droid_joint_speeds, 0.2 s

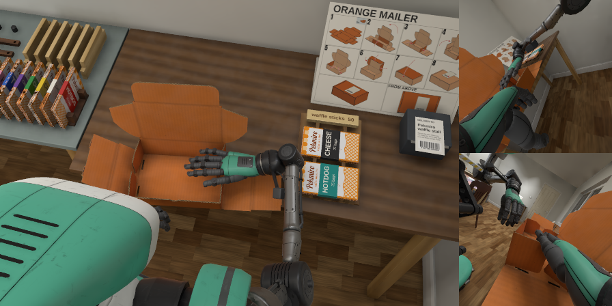R joints 36 20 -18 67 91 -93 -82, 480 -104 772, -17 45 -88, -4 89 46, 29, tips 56 104 74, 27 144 97, 4 153 102, -18 145 97, -41 128 76. L joints -23 18 -20 140 23 -58 -25, 303 34 784, 15 -17 -97, -64 73 -23, 68, tips 15 -7 125, 21 -89 125, 4 -91 125, -12 -92 121, -27 -89 109. Torso joints 231. Base. Camera -77 -252 1890, 51 11 -85, 20 -98 -1

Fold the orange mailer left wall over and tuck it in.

[0.00, 0.00, 0.00, 0.03, 0.00, 0.00, 0.02, 0.65, 0.000, 0.000, 0.000, 0.000, 0.000, 0.000, 0.000, 0.000, 0.000, 0.000, 0.000, 0.000, 0.001, -0.012, 0.014, 0.10, -0.47, -0.69, -0.22, -1.11, 0.27, 0.58, 0.24, 0.000, 0.000, 0.000, 0.000, 0.000, 0.000, 0.000, 0.000, 0.000, 0.000, 0.000, 0.000, 0.000, 0.000, 0.000, -0.006, 0.000, 0.000, 0.00]
